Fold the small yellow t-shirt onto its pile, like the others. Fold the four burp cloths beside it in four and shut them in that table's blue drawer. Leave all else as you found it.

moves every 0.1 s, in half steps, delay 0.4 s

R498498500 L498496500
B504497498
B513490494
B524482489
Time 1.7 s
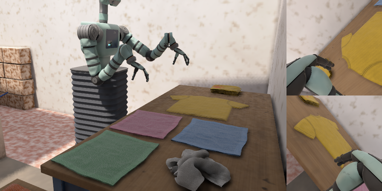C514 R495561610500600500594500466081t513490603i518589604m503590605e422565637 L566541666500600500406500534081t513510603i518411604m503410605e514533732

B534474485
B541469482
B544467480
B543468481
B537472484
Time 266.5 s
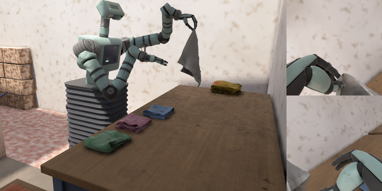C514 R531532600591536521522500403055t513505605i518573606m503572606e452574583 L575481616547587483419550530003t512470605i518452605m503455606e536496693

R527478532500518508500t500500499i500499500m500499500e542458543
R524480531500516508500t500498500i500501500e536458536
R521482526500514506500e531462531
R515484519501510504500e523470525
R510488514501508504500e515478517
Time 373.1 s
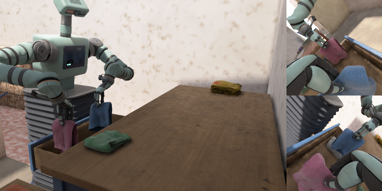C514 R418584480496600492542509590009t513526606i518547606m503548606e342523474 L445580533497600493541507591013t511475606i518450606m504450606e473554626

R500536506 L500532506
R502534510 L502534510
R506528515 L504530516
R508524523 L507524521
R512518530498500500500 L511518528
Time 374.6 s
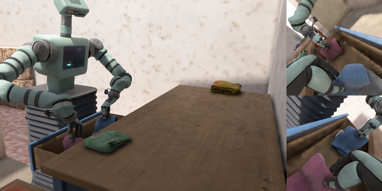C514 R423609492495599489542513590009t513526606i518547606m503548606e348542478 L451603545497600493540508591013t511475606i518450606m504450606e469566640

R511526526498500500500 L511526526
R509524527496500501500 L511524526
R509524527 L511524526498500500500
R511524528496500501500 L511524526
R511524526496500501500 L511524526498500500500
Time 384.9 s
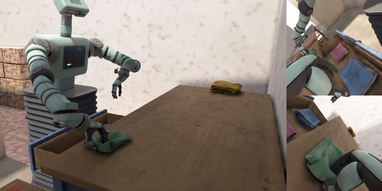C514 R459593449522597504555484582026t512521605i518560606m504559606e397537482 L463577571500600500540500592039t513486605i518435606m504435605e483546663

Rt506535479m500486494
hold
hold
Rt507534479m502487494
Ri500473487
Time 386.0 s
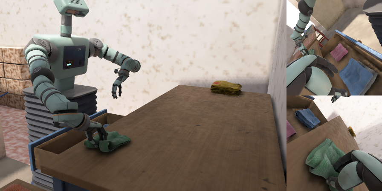C514 R459593448522597504555484582009t511531603i517553605m503552604e397537482 L463577571500600500540500592039t513486605i518435606m504435605e483546663

Rt507533481m502487495
Ri500474489
Rt506531483i500476489m502488495
Rt506530484i500477490
Rt505528487i500479491m501489496
R497496503t505527488i499480492m501490496
R497486503t505526488
R497474505t505526489i504482494m501491497
R498462509t505524490i504483494
R499458511m501492497
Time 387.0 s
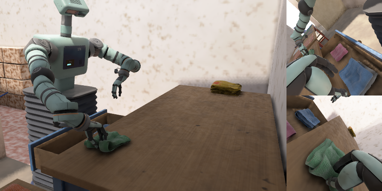C514 R459593448522597504555484582009t510530604i514552605m503551605e397537482 L463577571500600500540500592039t513486605i518435606m504435605e483546663

R497458513500498502500t503523491
R500458516t502521492i498486495m500493497
R502460516499498502500t501519493i498487496m500494498
R500464515499498504500t501518494i499488496
R500468515499498504500t501517494i500488496m500495498
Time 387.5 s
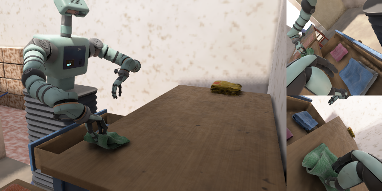C514 R459585449521598504555485582009t513529605i519551606m504550605e390538479 L463577571500600500540500592039t513486605i518435606m504435605e483546663

R500474515t501516495i500489496
R499480511500500502500t500514496i499491497
Rt500512496i499492497m500496498
R499494504t500511497i499493498m500497499
Rt500510497
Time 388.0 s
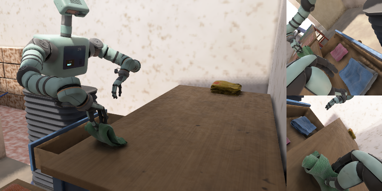C514 R459576453518598503554487583010t513528605i518551606m504550605e386535477 L463578571500600500540500592039t513486605i518435606m504435605e483546663

R499496504
hold
Ri500493498
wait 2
R500482506498498500500
R499466513499498502500
R497450521501498504500
R495440528501498504500e489472488
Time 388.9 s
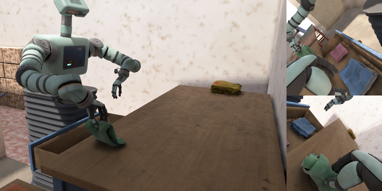C514 R459575453517598504554487583011t513527605i518551606m503550606e385534477 L463578571500600500540500592039t513486605i518435606m504435605e483546663

R494444534501498504500
R491454537501498504500
R484462541501496504500
R479468547501496504500
R472474552503496503500
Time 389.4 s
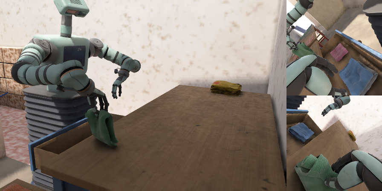C514 R459564458514599504553489584011t513527605i518551606m503550606e383530475 L463578571500600500540500592039t513486605i518435606m504435605e483546663

R465478558503496503500
R464480561503498503500
R464484561503498503500
R465490558501496504500
R467498558501496504500
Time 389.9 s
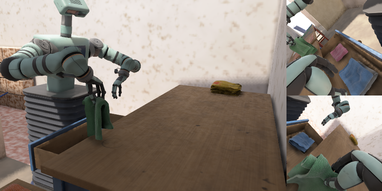C514 R454555470511599505551491585011t513527605i518551606m503550605e374526472 L463578571500600500540500592039t513486605i518435606m504435605e483546663

R470504559503498503500
R468510562501498504500
R469516564501498504500
R470522561501498504500
R473526556
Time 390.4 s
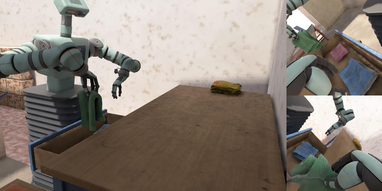C514 R445553485507600505549492587011t513527605i518551606m503550605e362523471 L463578571500600500540500592039t513486605i518435606m504435605e483546663

R478528551t500510497
R482532542502498501500
R486534534
R489542530
R490550525t500511497
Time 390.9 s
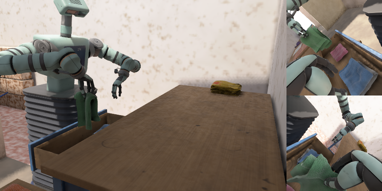C514 R437559501504600505549493587011t513527605i518551606m503550605e354523472 L463578571500600500540500592039t513486605i518435606m504435605e483546663

R493552520i500492498
R496548516
R497540511
R498532507i500493498
R499516504t500510498
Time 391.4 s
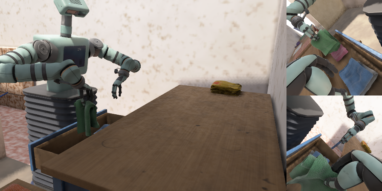C514 R434571510503600506548493587011t513527605i518551606m503549605e352530473 L463578571500600500540500592039t513486605i518435606m504435605e483546663

Rt500509498i500494498m500498499
hold
Rt499508498
Ri499495498
Rt499507498
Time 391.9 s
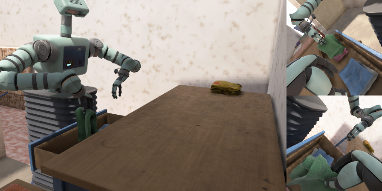C514 R433582512503600506548493587011t513527606i518551606m503549605e351537475 L463578571500600500540500592039t513486605i518435606m504435605e483546663

hold
Ri500495499
Rt500508498i500494499
Rt500511497i500492498m500497499
hold
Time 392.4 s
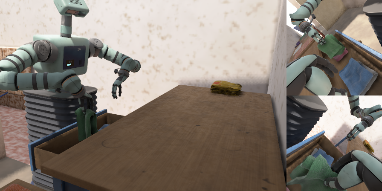C514 R433582512503600506548493587011t513527606i518552606m503550605e351537475 L463578571500600500540500592039t513486605i518435606m504435605e483546663

Rt500510497i500493498
Rt500509498i500494498
Rt500508498i500495498m501498499
hold
Rt499507499
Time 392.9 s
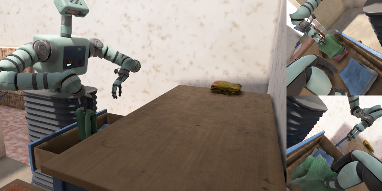C514 R433582512503600506548493587011t513527606i518551606m503549605e351537475 L463578571500600500540500592039t513486605i518435606m504435605e483546663

Rt499508498
Rt500510497i499494498
Rt500509497
Rt500508498i499495499
Rt500509497i500494498
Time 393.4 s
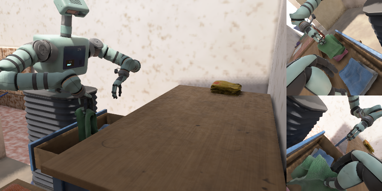C514 R433582512503600506548493587012t513526606i518551606m504549605e351537475 L463578571500600500540500592039t513486605i518435606m504435605e483546663

Rt500513497i500491498m500496499
Rt500514496
Ri499491497
Rt500512496i499492497
Rt500511497i499494498m500497499
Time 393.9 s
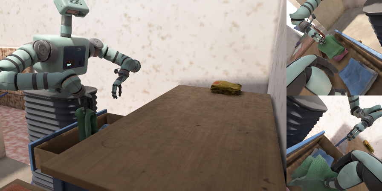C514 R433582512503600506548493587011t513527605i518551606m504549605e351537475 L463578571500600500540500592039t513486605i518435606m504435605e483546663

Rt500509498m500498499
Rt500508498i500495499
hold
Rt500507498i500495499
Rm500498499
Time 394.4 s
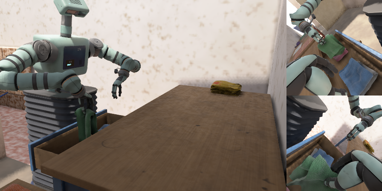C514 R433582512503600506548493587010t513527605i518551606m504549606e351537475 L463578571500600500540500592039t513486605i518435606m504435605e483546663

hold
Ri500496498
Rt500507499
Ri500496499
Rt500507498
Rt500508498i499495499
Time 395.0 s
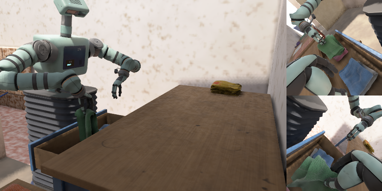C514 R433582512503600506548493587012t513526606i518551607m504549606e351537475 L463578571500600500540500592039t513486605i518435606m504435605e483546663

hold
Rt500507498
hold
hold
hold
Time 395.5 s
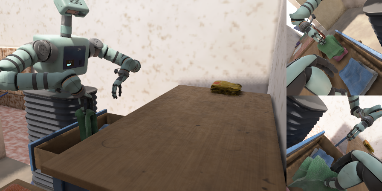C514 R433582512503600506548493587012t513526606i518552607m504549606e351537475 L463578571500600500540500592039t513486605i518435606m504435605e483546663

hold
hold
hold
hold
R500506502i500495499
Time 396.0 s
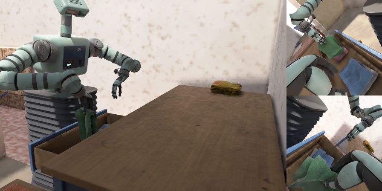C514 R433582512503600506548493587012t513526606i517551606m504549606e351537475 L463578571500600500540500592039t513486605i518435606m504435605e483546663

R500518502
R500526500
R500530500
R497532497
R494532491
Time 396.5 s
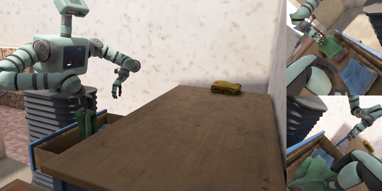C514 R433583512503600506548493587012t513526606i517551606m504549606e352537475 L463578571500600500540500592039t513486605i518435606m504435605e483546663

R490526484
R488520478t500507499
R487516472
R484514469
R484516471
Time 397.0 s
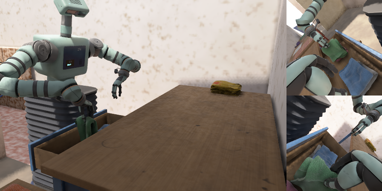C514 R433592511503600507548493587012t513526606i518551607m504549606e351543477 L463578571500600500540500592039t513486605i518435606m504435605e483546663

R485520475
R488520476
R488522476
R488524478500502498500
R489524480501502498500
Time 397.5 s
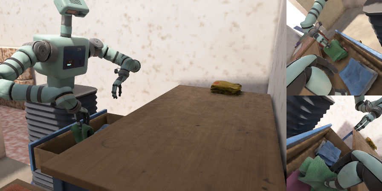C514 R429598503504600507548493587012t513526606i518551607m504549606e348543478 L463578571500600500540500592039t513486605i518435606m504435605e483546663

R488524478
R488524478
R488524478500500500500
R488524478
R488524478500498500500
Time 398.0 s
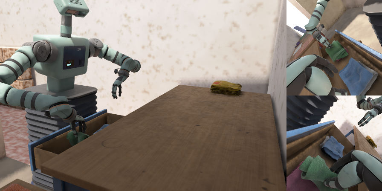C514 R426605496505600508549491587012t513526606i518551607m504549606e345546480 L463578571500600500540500592039t513486605i518435606m504435605e483546663

R488524478
R488524478501500498500
R486522479
R489520480
R492516484500500500500
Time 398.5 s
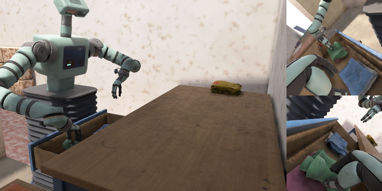C514 R423613489505600508548490587012t513526606i518551607m504549606e346550482 L463578571500600500540500592039t513486605i518435606m504435605e483546663

R493512487
R494508491500500500500
R497502495
hold
hold
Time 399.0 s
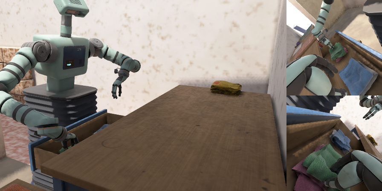C514 R420620483506599510548488587012t513526606i518551607m504549606e347553483 L463578571500600500540500592039t513486605i518435606m504435605e483546663

hold
Rt500506499i500497499m499500500
Rt500499499i500504499m500506500
Rt500491499i500511499m500513500
Rt500489499i500512499m500514500
Rt500489499i500511499m500511500
Rt500493499i500506500
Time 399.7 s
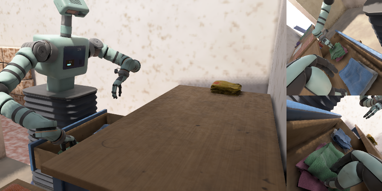C514 R420621482506599510548488587012t513526606i518551607m504549606e347554484 L463578571500600500540500592039t513486605i518435606m504435605e483546663

Rt500498499i500502500m500502500
hold
Ri500499500
hold
hold
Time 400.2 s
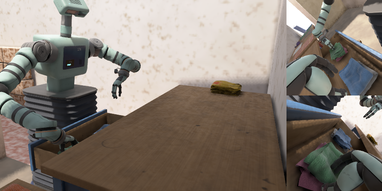C514 R420621481506599510548488587038t512514605i518565605m503564606e347554483 L463578571500600500540500592039t513486605i518435606m504435605e483546663

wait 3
R498496500
R496492499498500500500
R494490493496500501500
R493488489495500503500
R493486487495500503500
R493484489
R494484491496500501500
R493482489495500503500
